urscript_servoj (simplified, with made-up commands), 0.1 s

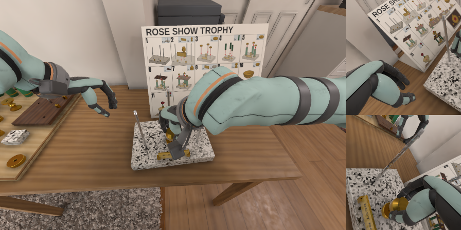R joints 113 54 -66 123 94 -88 88, 519 6 80, 0 2 -100, 80 60 1, 27, tips 14 17 105, 19 56 106, 3 57 106. L joints 107 89 -60 123 108 -75 79, 561 170 130, -7 -24 -97, -97 23 2, 18, tips 13 -24 105, 18 -54 105, 4 -55 105. Torso joints 45. Base. Head 0 21. Camera 318 1 371, 68 0 -74, 0 -100 0
right: servoj([1.9734, 0.9442, -1.1603, 2.1506, 1.6336, -1.5357, 1.5285])
right: rq_move(171)
right: set_thumb([0.014, 0.017, 0.105])
right: set_index([0.019, 0.056, 0.106])
right: set_middle([0.003, 0.057, 0.106])
left: servoj([1.8632, 1.5461, -1.0436, 2.1532, 1.8925, -1.3073, 1.3784])
left: rq_move(199)
left: set_thumb([0.013, -0.024, 0.105])
left: set_index([0.018, -0.054, 0.105])
left: set_middle([0.004, -0.055, 0.105])
set_torso([0.045])
set_base([0.000, 0.000, 0.0000])
set_head([-0.0012, 0.3740])

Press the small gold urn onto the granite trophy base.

right: servoj([1.9765, 0.9456, -1.1583, 2.1454, 1.6434, -1.5353, 1.5216])
right: rq_move(164)
right: set_thumb([0.014, 0.016, 0.105])
right: set_index([0.019, 0.058, 0.106])
right: set_middle([0.003, 0.059, 0.106])
left: servoj([1.8602, 1.5438, -1.0452, 2.1510, 1.8897, -1.3052, 1.3769])
set_base([0.000, 0.000, -0.0002])
